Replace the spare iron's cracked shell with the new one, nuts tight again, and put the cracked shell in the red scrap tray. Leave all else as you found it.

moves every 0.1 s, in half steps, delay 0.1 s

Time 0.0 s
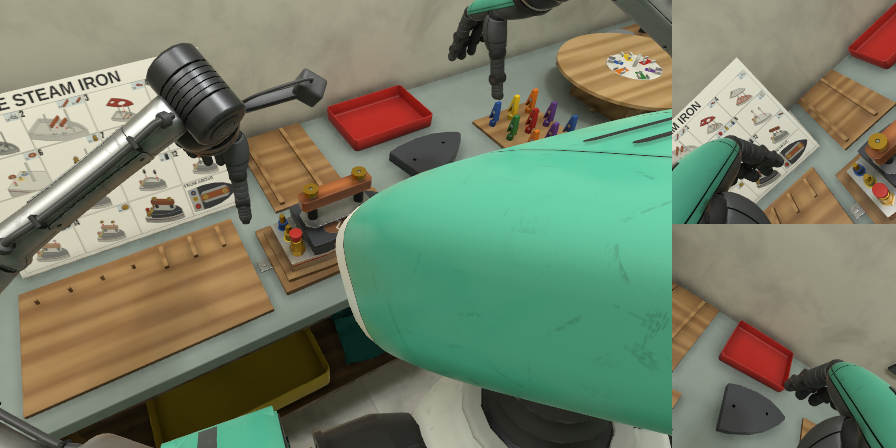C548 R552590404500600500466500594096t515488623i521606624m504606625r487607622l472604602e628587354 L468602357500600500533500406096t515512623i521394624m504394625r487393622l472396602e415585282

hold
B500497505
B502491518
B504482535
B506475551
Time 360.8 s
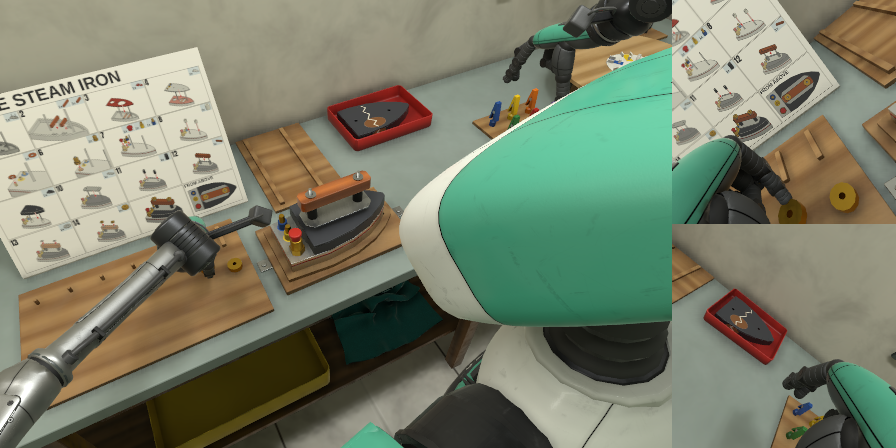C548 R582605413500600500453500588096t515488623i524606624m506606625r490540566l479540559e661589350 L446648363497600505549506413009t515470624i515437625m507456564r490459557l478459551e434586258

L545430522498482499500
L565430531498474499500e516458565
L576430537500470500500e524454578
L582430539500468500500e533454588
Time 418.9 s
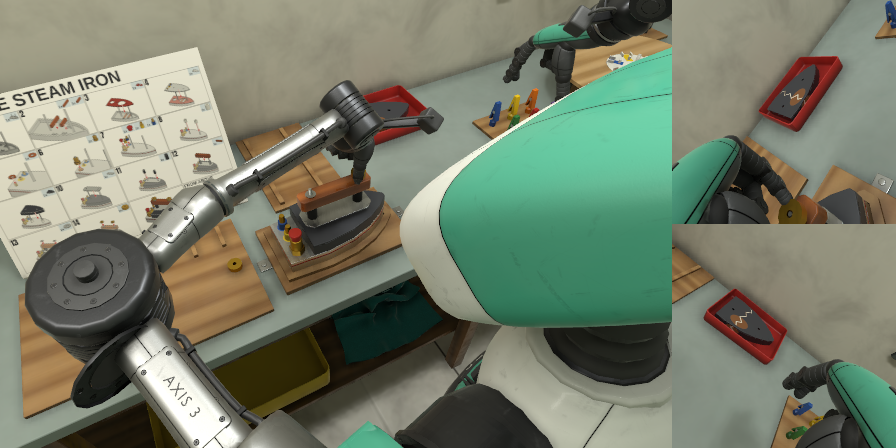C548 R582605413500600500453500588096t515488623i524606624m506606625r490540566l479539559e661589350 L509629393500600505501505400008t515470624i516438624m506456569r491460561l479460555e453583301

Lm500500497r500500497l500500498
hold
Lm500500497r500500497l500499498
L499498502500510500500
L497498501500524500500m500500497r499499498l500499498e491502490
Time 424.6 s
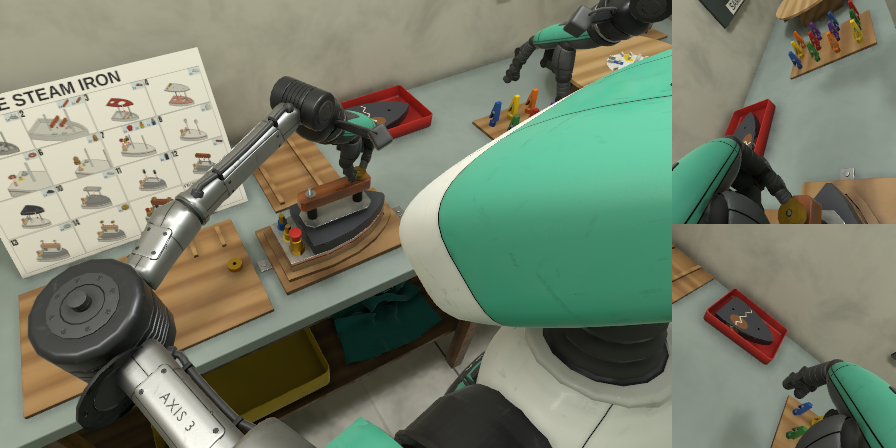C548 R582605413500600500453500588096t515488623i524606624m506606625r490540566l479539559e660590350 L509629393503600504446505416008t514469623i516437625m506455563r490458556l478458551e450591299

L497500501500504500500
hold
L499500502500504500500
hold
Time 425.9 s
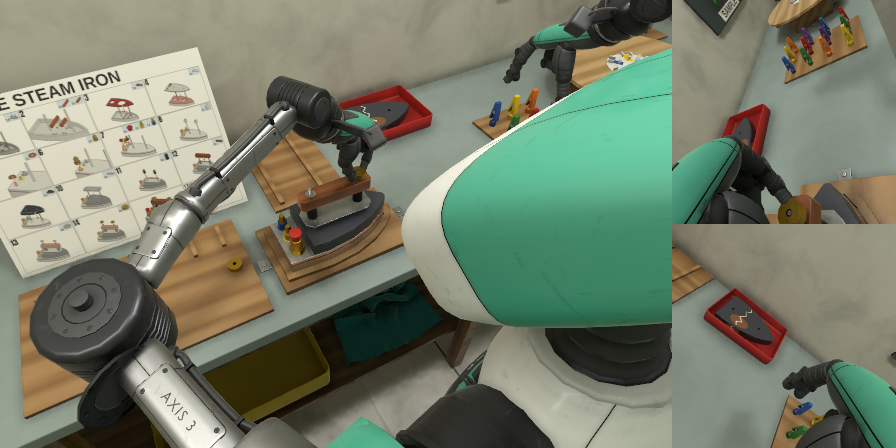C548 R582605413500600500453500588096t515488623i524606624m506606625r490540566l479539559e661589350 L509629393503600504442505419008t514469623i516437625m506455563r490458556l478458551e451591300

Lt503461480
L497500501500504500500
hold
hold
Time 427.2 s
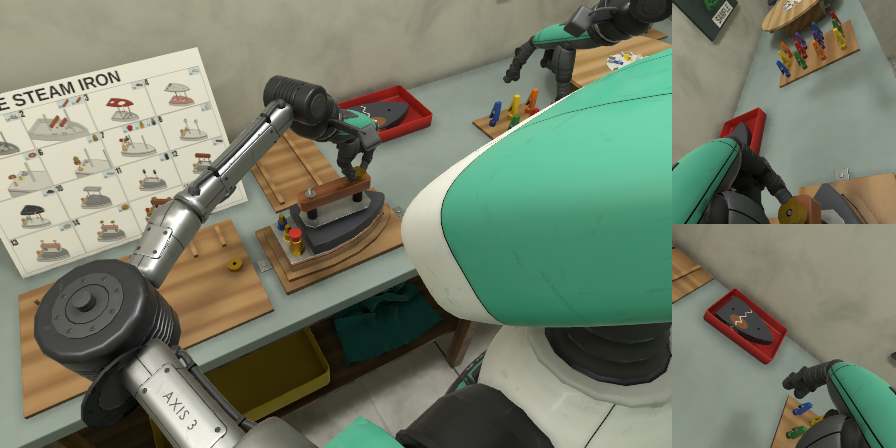C548 R582605413500600500453500588096t515488623i524606624m506606625r490540566l479539559e661589350 L509629393504600504438505422008t515469623i516437625m506455563r490458556l478458551e451592300

hold
L499500502502504501500
hold
hold
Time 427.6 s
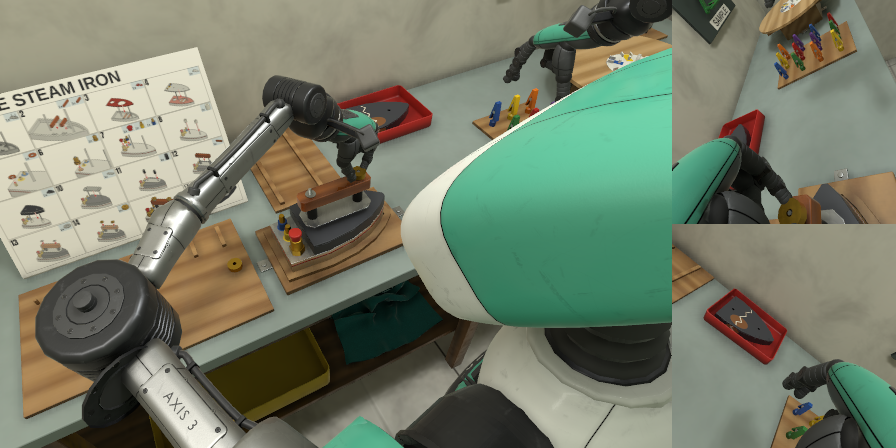C548 R582605413500600500453500588096t515488623i524606624m506606625r490540566l479539559e661589350 L509629393504600504436506423008t515469623i516437625m506455563r490458556l478458551e451592300

L497500501500502500500
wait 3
L499500502
L499500502500502500500
L499500502500504500500
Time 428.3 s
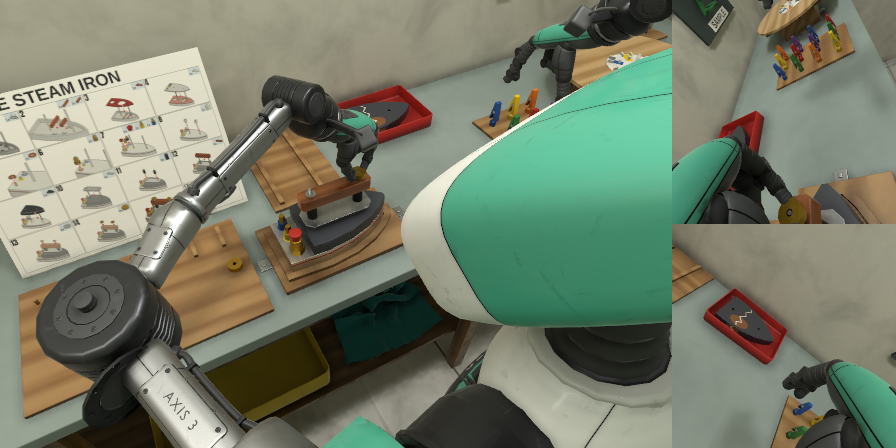C548 R582605413500600500453500588096t515488623i524606624m506606625r490540566l479539559e661589350 L509629393504600504436506424008t515469623i516437625m506455563r490457556l478458551e451592300

hold
L499500502500504500500
hold
hold
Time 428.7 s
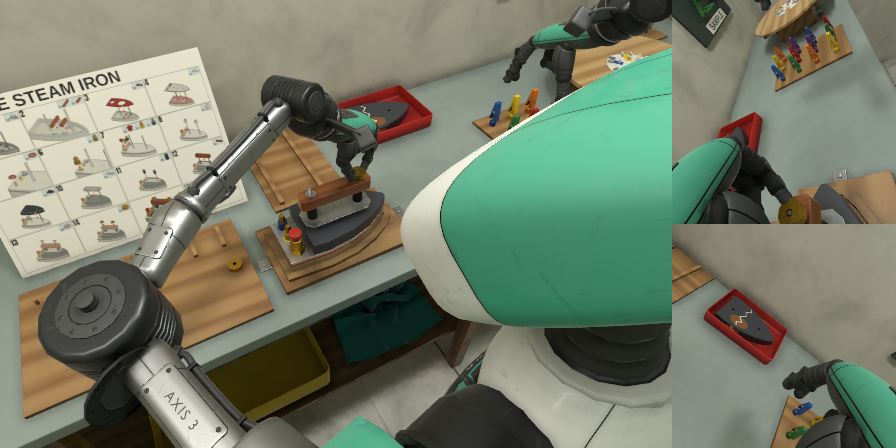C548 R582605413500600500453500588096t515488623i524606624m506606625r490540566l479539559e661589350 L509629393504600504434506425008t515469623i516437625m506455563r490458556l478458551e451593301

L497500501500502500500
L497500501500504500500
hold
hold
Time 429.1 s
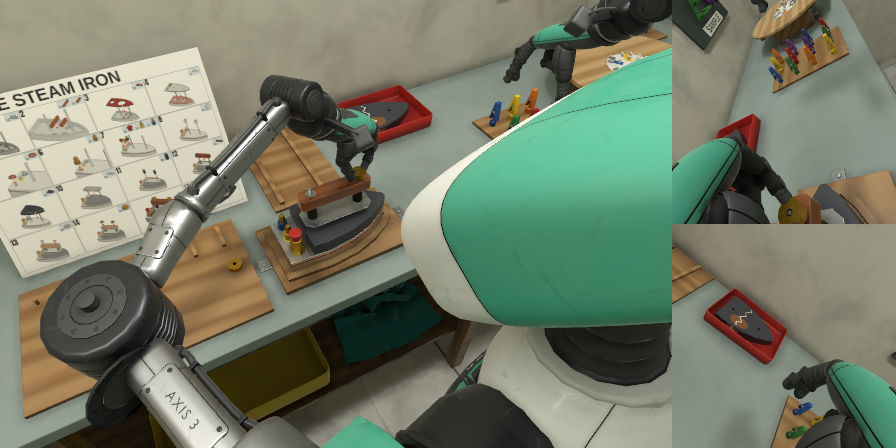C548 R582605413500600500453500588096t515488623i524606624m506606625r490540566l479539559e661589350 L509629393504600504433506426008t515469623i516437625m506455563r490458556l478458551e452593301

L499500502500502500500
hold
L499500502500504500500
hold
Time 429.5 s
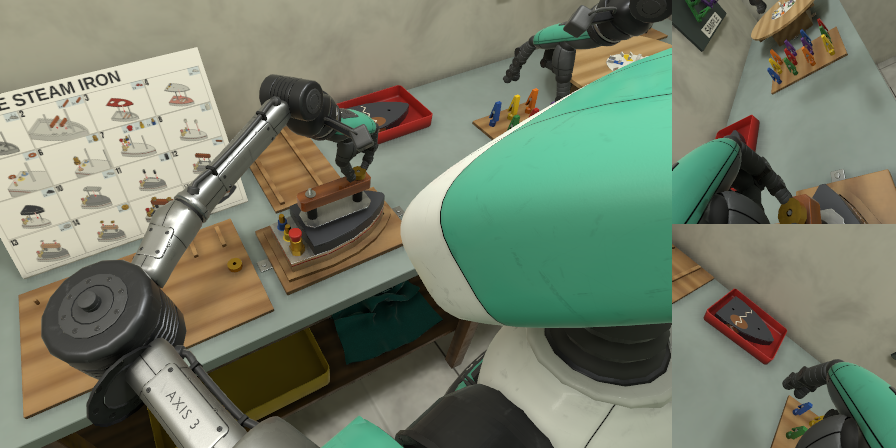C548 R582605413500600500453500588096t515488623i524606624m506606625r490540566l479539559e661589350 L509629393504600504432505427008t515469623i516437625m506455563r490458556l478458551e452593301

L497500501500504500500
hold
L499500502500504500500
hold
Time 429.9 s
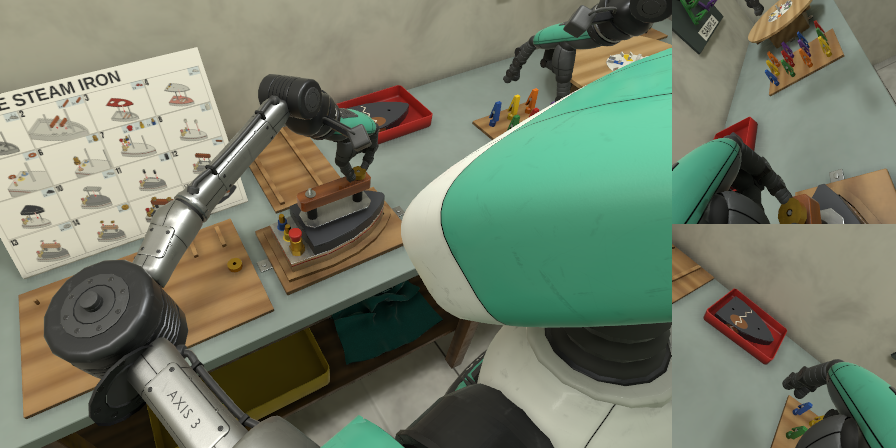C548 R582605413500600500453500588096t515488623i524606624m506606625r490540566l479539559e661589350 L509629393504600504430505429008t515469623i516437625m506455563r490457556l478458551e452594301

hold
L497500501500502500500
hold
hold
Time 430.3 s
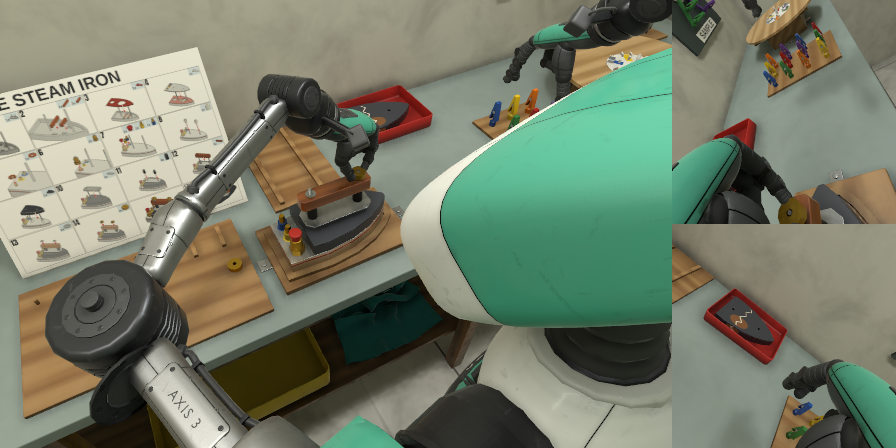C548 R582605413500600500453500588096t515488623i524606624m506606625r490540566l479539559e661589350 L509629393504600504430505429008t515469623i516437625m506455563r490457556l478458551e452594301

hold
L499500502500502500500
hold
L497500501500504500500
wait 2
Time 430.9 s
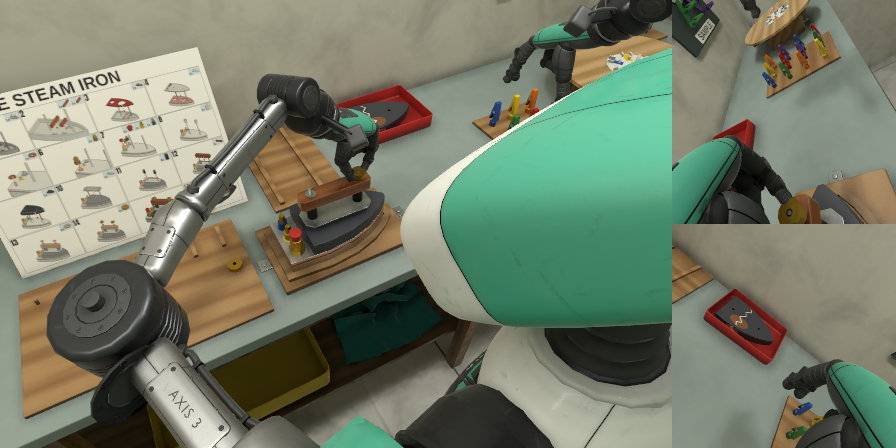C548 R582605413500600500453500588096t515488623i524606624m506606625r490540566l479539559e661589350 L509629393504600503429506430008t515469623i516437625m506455563r490457556l478458551e452594302

L499500502500504500500
hold
hold
L499500502502502501500
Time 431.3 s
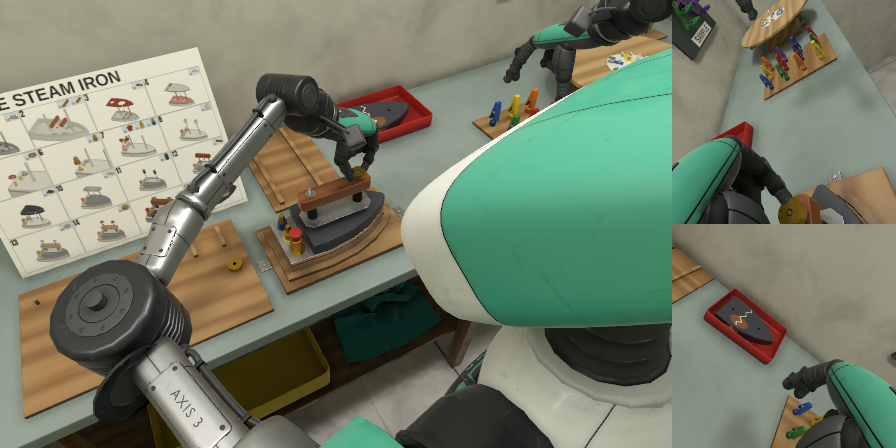C548 R582605413500600500453500588096t515488623i524606624m506606625r490540566l479539559e661589350 L509629393504600503428505431008t515469623i516437625m506455563r490458556l478458551e452594302

L498500499502504501500
hold
L499500502
hold
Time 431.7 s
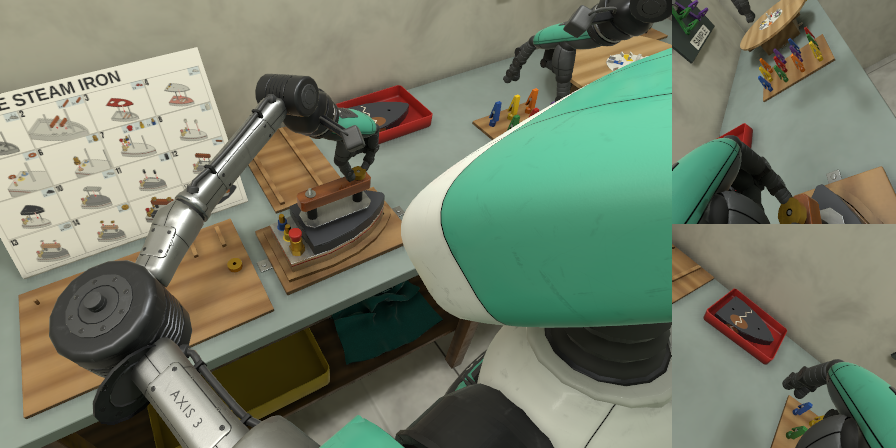C548 R582605413500600500453500588096t515488623i524606624m506606625r490540566l479539559e661589350 L509629393504600504427506432008t515469623i516437625m506455563r490458556l478458551e452594302

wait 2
L497500501500502500500
L497500501500504500500
hold
L499500502500504500500
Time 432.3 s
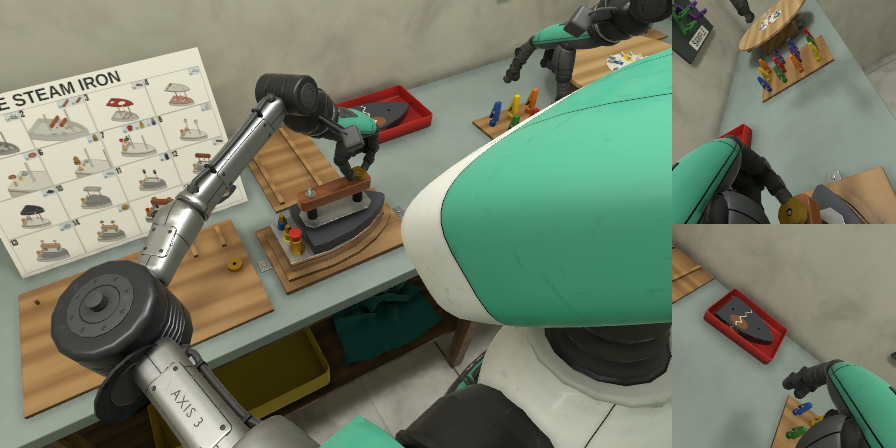C548 R582605413500600500453500588096t515488623i524606624m506606625r490540566l479539559e661589350 L509629393504600504426506433008t515469623i516437625m506455563r490458556l478458551e453595302

hold
hold
L497500501500502500500
L497500501500504500500
